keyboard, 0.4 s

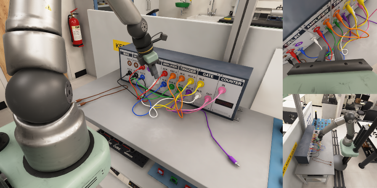R 63 329 696, 35 93 14, 36 1 -93, 24. Base. Camera 1306, 0 53 85, 100 -1 0

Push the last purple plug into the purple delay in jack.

> d65 f20 s89 e26
